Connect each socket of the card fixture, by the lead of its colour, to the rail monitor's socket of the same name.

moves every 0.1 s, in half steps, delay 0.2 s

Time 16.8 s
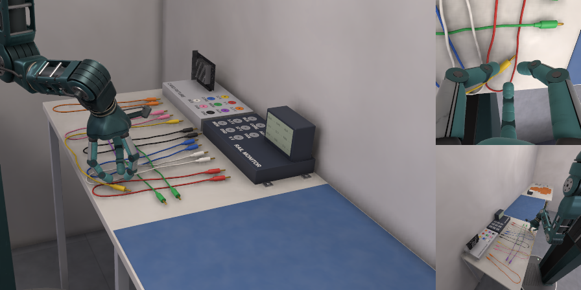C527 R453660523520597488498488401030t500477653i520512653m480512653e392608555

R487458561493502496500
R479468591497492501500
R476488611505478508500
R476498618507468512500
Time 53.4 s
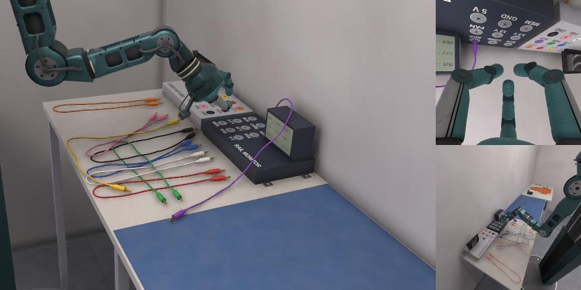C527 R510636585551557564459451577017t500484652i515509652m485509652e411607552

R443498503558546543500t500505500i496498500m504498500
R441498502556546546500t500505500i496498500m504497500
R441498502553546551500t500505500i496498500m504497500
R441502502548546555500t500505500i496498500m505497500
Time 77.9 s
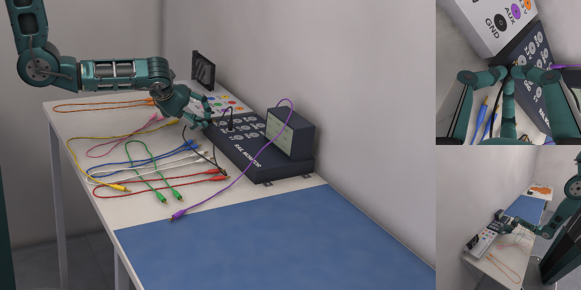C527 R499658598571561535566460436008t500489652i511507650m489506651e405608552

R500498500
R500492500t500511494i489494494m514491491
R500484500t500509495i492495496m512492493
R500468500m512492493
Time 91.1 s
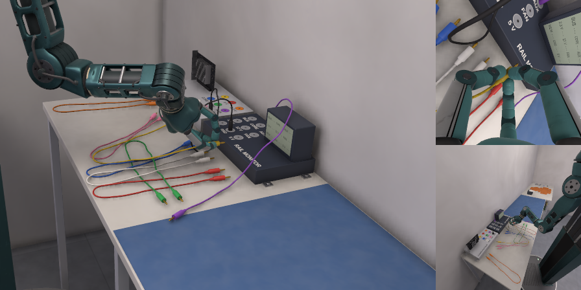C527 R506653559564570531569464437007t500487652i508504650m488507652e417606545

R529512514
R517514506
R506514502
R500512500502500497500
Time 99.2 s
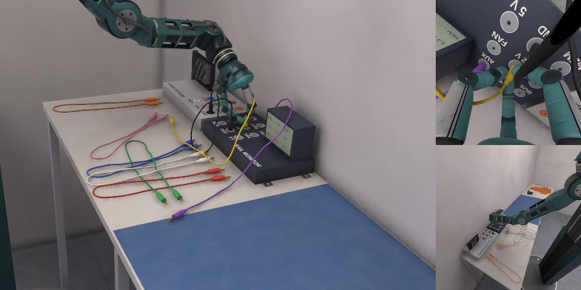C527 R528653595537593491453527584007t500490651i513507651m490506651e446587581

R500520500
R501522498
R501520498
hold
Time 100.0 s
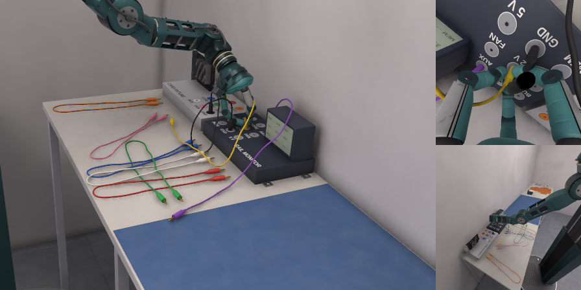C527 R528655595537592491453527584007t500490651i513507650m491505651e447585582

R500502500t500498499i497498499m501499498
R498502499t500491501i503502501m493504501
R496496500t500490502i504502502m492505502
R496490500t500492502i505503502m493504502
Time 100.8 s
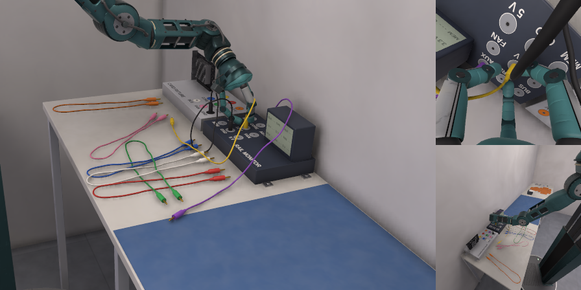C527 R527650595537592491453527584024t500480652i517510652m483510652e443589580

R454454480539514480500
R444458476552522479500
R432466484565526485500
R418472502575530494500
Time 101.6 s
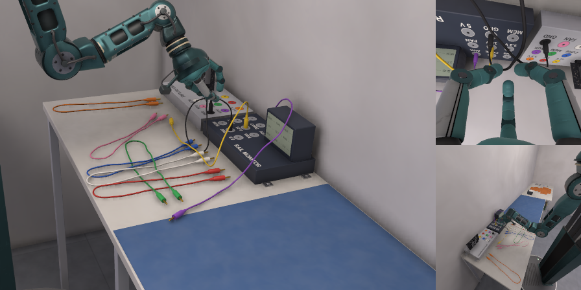C527 R502636594554574539485463592019t500483653i516509652m484509653e414606559

R415510540563530553500t500505500i496498500
R421530537551528564500t500505500i496498500m505497500
R447556527541528572500t500505500i496498500m505497500
R479576515529528576500t500505500i496498500m505497500
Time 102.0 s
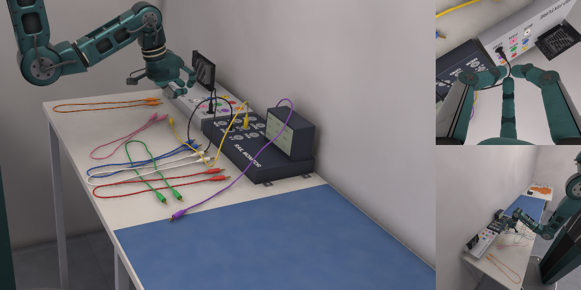C527 R480638604541565564529424558006t500490653i511506652m490506653e405608553

R500574504519524570500t500504500i496497500m505497500
R507556500513516554500i495497500
R506536499512506536500t500505498i496498498m506497497
R502518497514500526500t500506497i495497497m507496496
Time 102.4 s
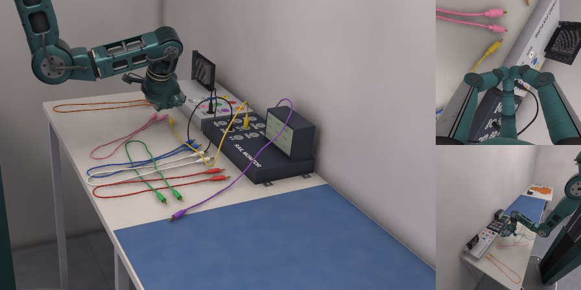C527 R477651606522568570569439539000t500493654i508505653m493504654e412607554

R501506498511498517500
Ri495497497m507496496
R500500500502500501500i494497497
Rt500506497
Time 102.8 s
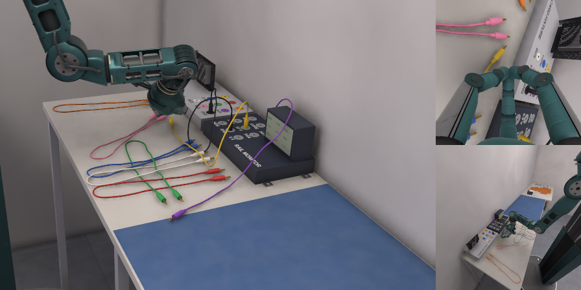C527 R478655606511565575579448533000t500493654i507504653m493504654e421605555

hold
Rt500505497
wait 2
R499504509496498502500t500503498i496498498m505497497
R499512521493496507500t500497499i501501499m498501498
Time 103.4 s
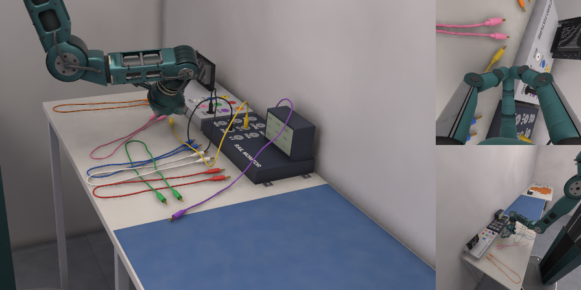C527 R478655606511564576579448533000t500493653i507504653m493504654e421605554

R498516529489496510500t500491499i506504499m492504499
R498518532488496511500t500490499i507504499m491505499
R498522529487494513500m493504500
R499526528485492516500t500497500
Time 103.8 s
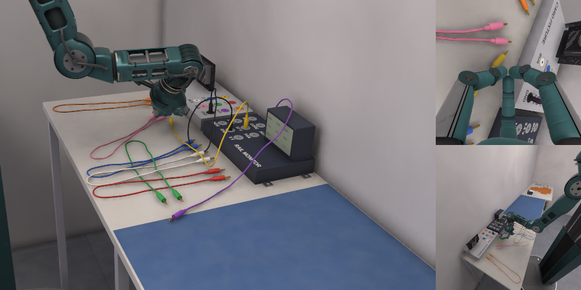C527 R477658611504570571581456539011t500485652i511507652m488507652e426603558

R500520519487494513500
R502508508
R499508502498500503500t500501500m501500500
R498514503498500503500
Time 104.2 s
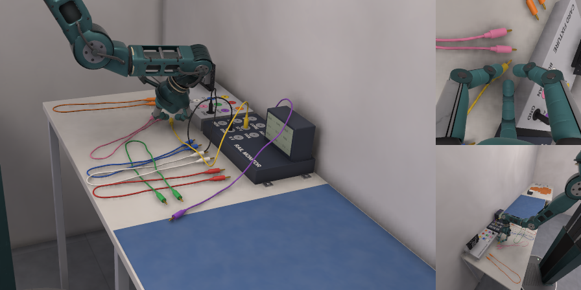C527 R477662615495576565583466545018t500482652i514508652m484509652e433600563

R500516504497498501500
R501514503
R500512500500500500500
R500508500
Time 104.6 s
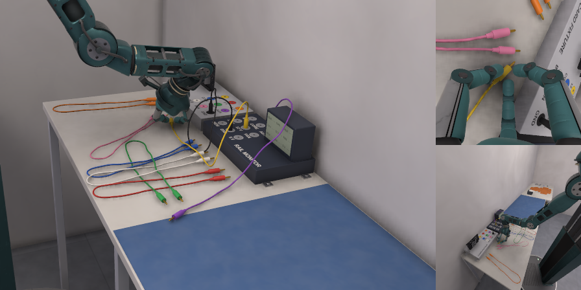C527 R476665616494577564583468546017t500483652i514508652m485509652e435599564

R500506500t500504500i497498500m504498500
R500508500
R500510500t500503501i497498500m504498500
Rt500498501i496498500m499500500
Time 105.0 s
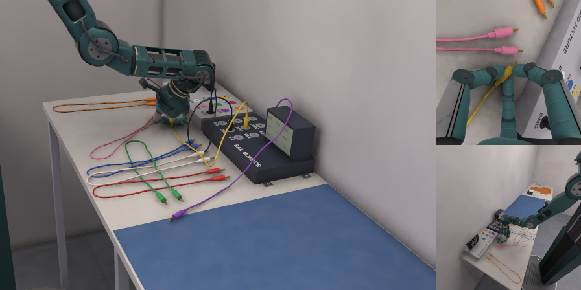C527 R476666616494576564583468546013t500486652i513508652m487508652e435598564

R502510501t500501499i497498498m504498498
Rt500502499i497498498m505497497
R502504501
R500496500
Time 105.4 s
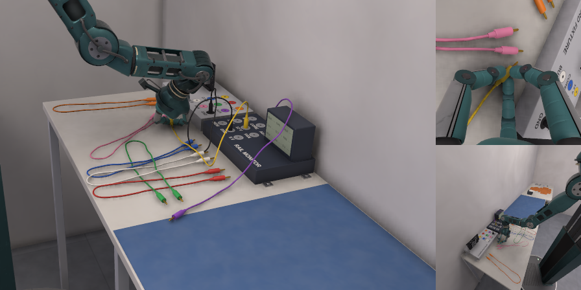C527 R476667616494576565583468546008t500487651i509505651m488507652e436598564

R500484500498504499500
R500472500500508500500t500502499i501500500m503498499
R498470499500516500500
R498472499501526498500
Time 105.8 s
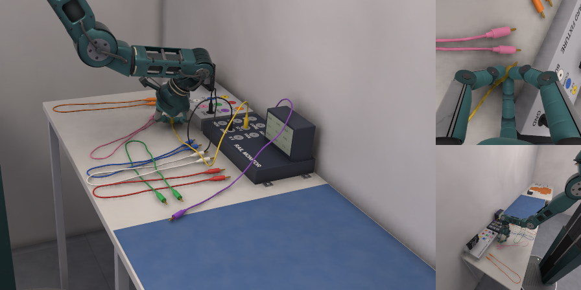C527 R477664616496577564583468545007t500486652i508505650m488507652e434599564

R500476500503534499500t500503499
R503478499502538501500
R507480497499544502500
R509482497500550500500
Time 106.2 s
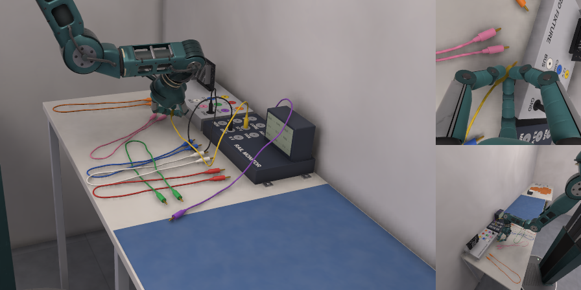C527 R477659616509576564591467526008t500487652i509505650m488507652e427602561

R512484496500554500500
R516488494503558499500
R519490493503558499500
R520494494504554498500
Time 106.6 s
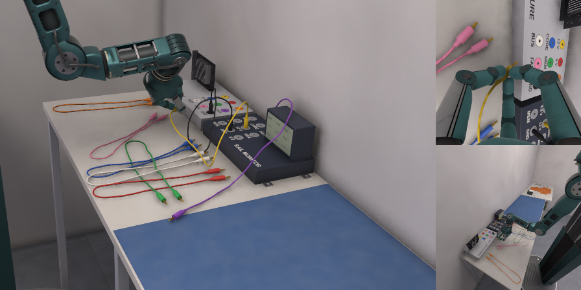C527 R480655615532577556594468491008t500487652i509505650m488507652e418606557

R520496494502548497500
R520500491502544497500
R522500493503538495500
R527498491503534495500
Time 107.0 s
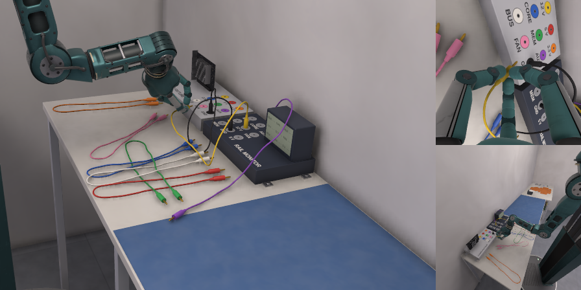C527 R485654613552575541583467455008t500487652i509505650m488507652e410607555

R528502490502524497500
R528506490
R523510491
R515514495
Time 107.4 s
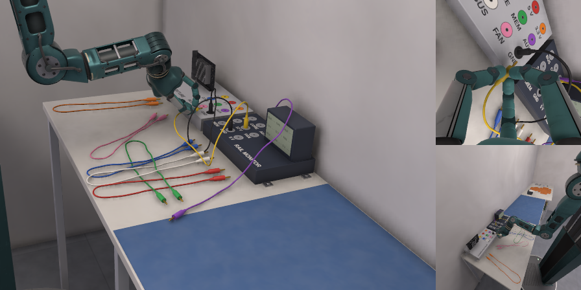C527 R491654610561573530571466438008t500487652i509505650m488507652e408608554

R506514499502500497500
R498510499503500492500i499500500m503497499
R496506500505500489500t500501499m502499499
R497506501505500489500t500499500i501500500m499500500
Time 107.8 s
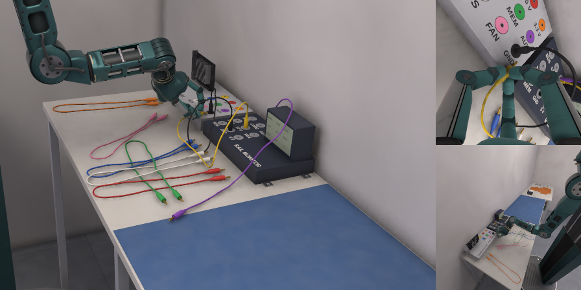C527 R494657609563571531570465438008t500487652i509505650m488507652e409608554

R498508499507500490500
R497510498507500490500t500498500i502501500m498501500
R497512498504500491500t500498500i503502500m498501500
R496510500502500494500t500498500i502501500m498501500
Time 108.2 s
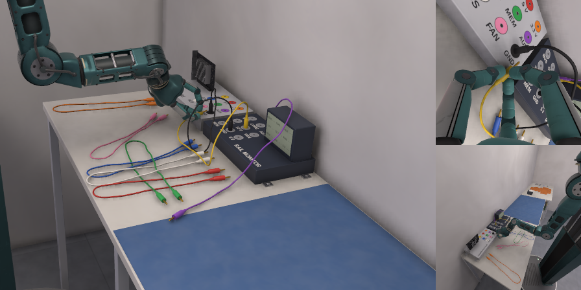C527 R493657609568565533567462436009t500486652i509505650m487507652e406608553

R497506501
hold
hold
hold
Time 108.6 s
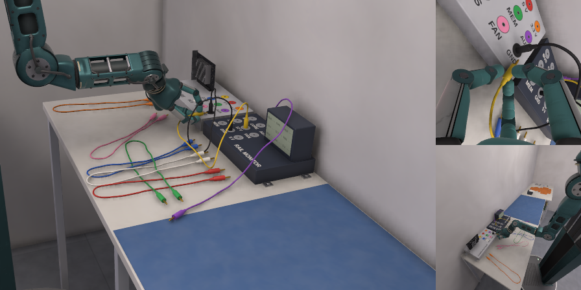C527 R493658609571562534565461435015t500484652i513507651m485508652e403608552

hold
Ri498499499
Ri502501501
Rt500504500i503502501m504498500
hold
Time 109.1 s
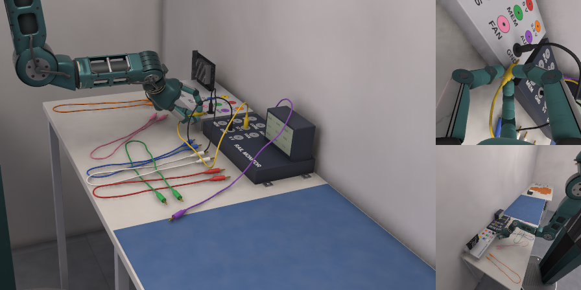C527 R493659609571562534565461435016t500484652i513508651m485509652e403608552

Rt500504500i502501501m504497500
Rt500504500m505497500
Rt500502499i498499499m504498498
Rt500506497i491495496m509495495
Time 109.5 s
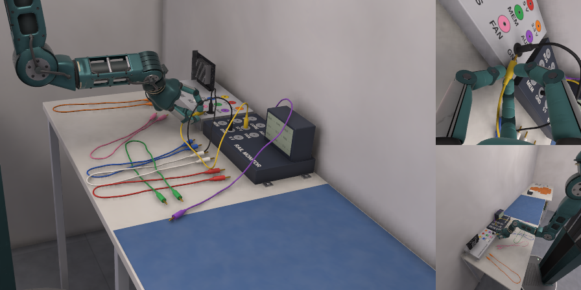C527 R493659609571562534566461436013t500487652i516509652m488507653e403608552

Rt500507497i490494496m510494494
Rt500508496i489494495m511494494
R500500500t500509496i488493494m512493493
R500500500t500510495i487493493m513493492
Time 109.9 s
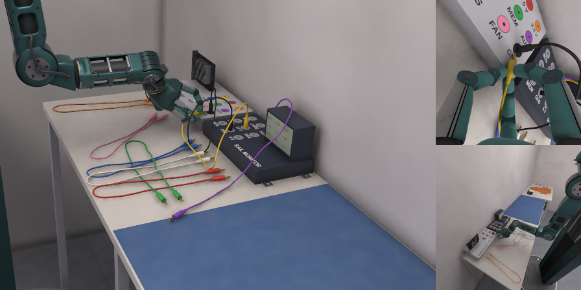C527 R493659609571562534565461435009t500489652i514508652m491505652e403608552

R500498500
R500496500
R500492500
R500488500
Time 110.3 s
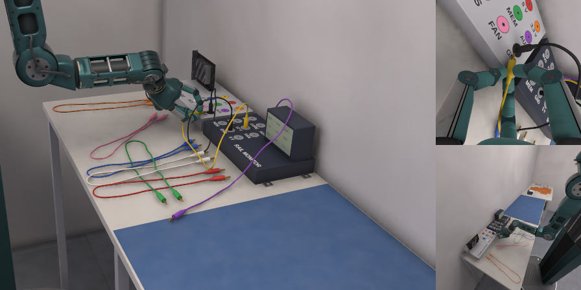C527 R493658609571562534565461435007t500489652i514508652m491505652e403608552

R500476500
R500460500
R500448500496492488500
R497444501487480468500
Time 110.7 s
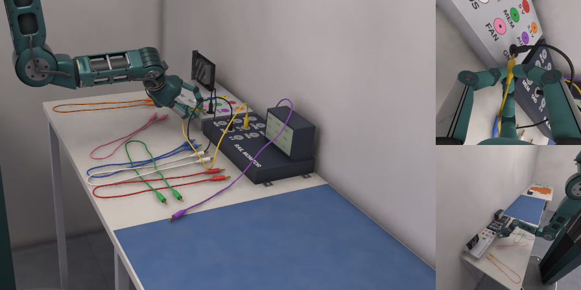C527 R493655609571562534566461436007t500489652i513508652m491505652e403608552

R497444505478468450500
R500444512470460440500
R507454519463454440500
R515468529457452441500
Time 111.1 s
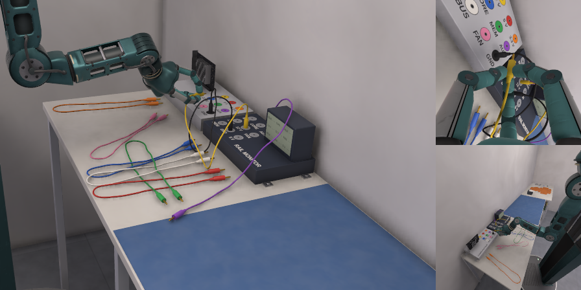C527 R493642610579546541562437453007t500489652i513508652m491505652e398609550

R522480536453450443500t500510495i487492493m513492492
R524492540448448447500t500512494i485491492m515491491
R524498540446448451500t500513493i483490490m517490489
R524502540445448452500t500514492m517490488
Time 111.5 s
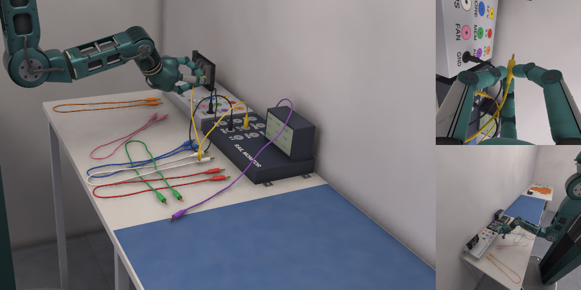C527 R495635616578529556540409492007t500489652i513508652m491505652e400608551

R524504537444448454500
R524502537442448457500i483490489
R527500536441450459500
R527500536438450460500
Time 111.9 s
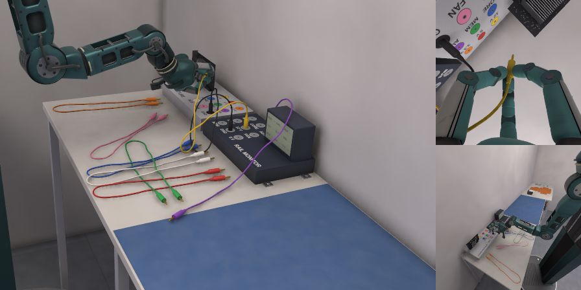C527 R500635624563530572499408539007t500490652i513508652m492505651e408608556

R527500536437448461500
R527500539436448466500
R530500541434450469500
R531498544431450470500
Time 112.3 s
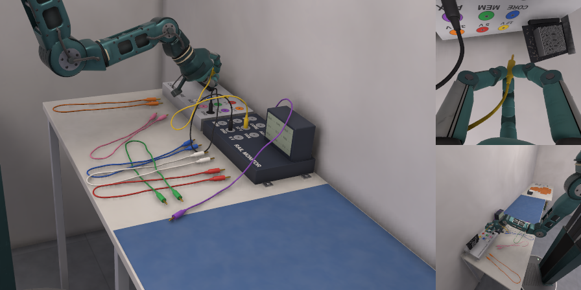C527 R505636632545548575454440566006t500490652i513508652m492505651e417605563

R531504544431452477500
R530514546430456486500
R527526539441464495500
R519538529456476502500
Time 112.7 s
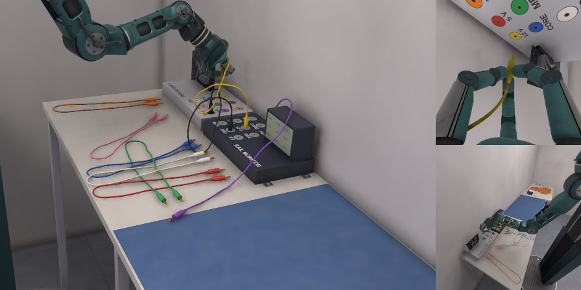C527 R513638642531578555419491558006t500490652i513508652m492505651e432595580

R509544515473488504500
R501540506491496503500
R498530499499500502500
R499512497t500509495i488493493m512493493
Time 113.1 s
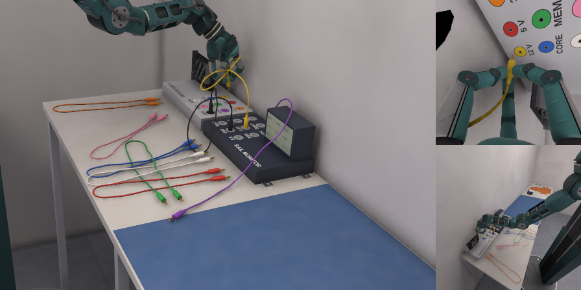C527 R516646647523591535411505545006t500490652i513508652m492505651e440585590

hold
hold
Rt500510495
hold
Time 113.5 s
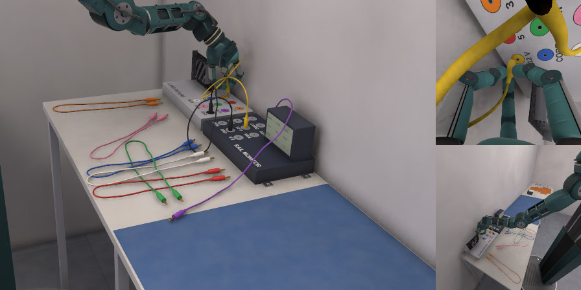C527 R516649647522591535411505545007t500489652i513508652m492505652e440585590

hold
hold
hold
hold
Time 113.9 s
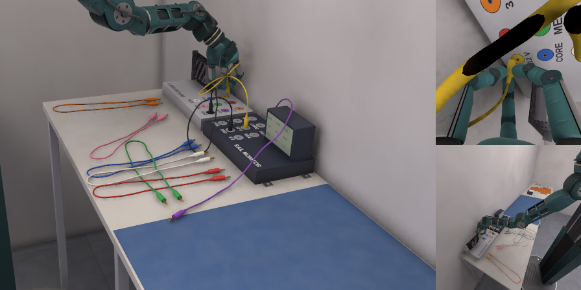C527 R516649647522591535411505545007t500489652i513508652m492505652e440585590

hold
hold
hold
R502498501499490502500
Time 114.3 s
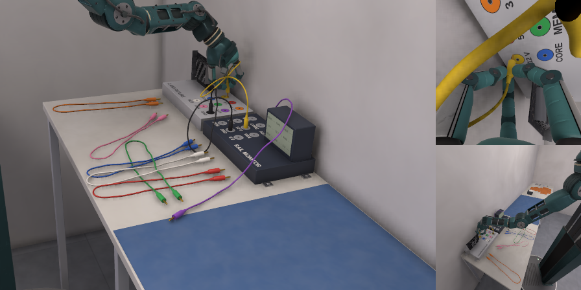C527 R516649647522591535411505545007t500489652i513508652m492505652e440585590

R504498500501480503500
R504498500501476503500
R503498499501478503500
R503496499501486503500
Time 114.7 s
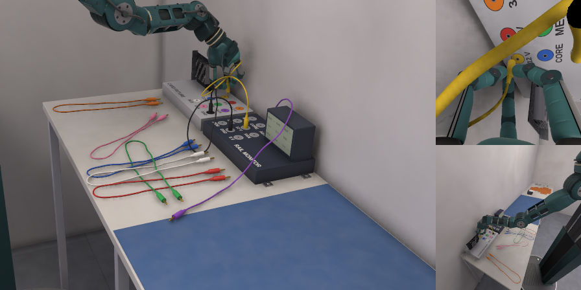C527 R516649647518591537407504537007t500489652i513508652m492505652e441585589

R502498501
hold
hold
R498490499
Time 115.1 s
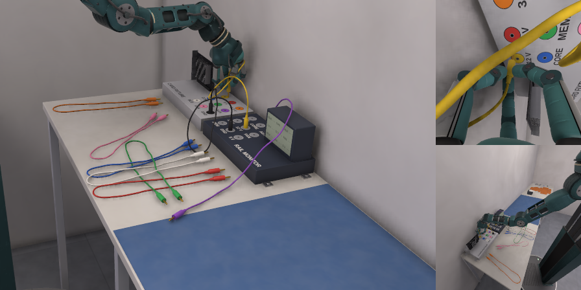C527 R517648647513592538404502528007t500489652i513508652m492505652e442585588

R498480499
R500476500
R500476500
R500484500
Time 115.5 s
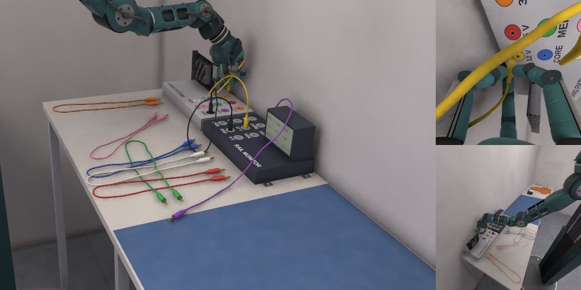C527 R516646647513592538404502529007t500489652i513508652m492505652e442585588

R500494500
R500498500
hold
hold
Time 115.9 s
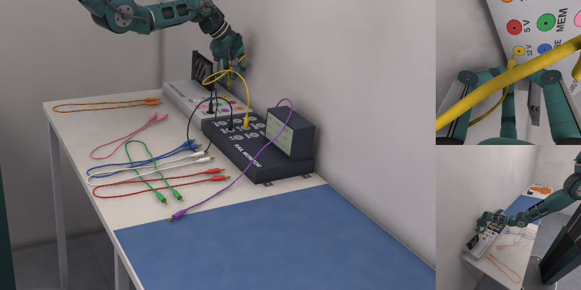C527 R516643647513592538404502529007t500489652i513508652m492505652e442586588

hold
hold
hold
hold
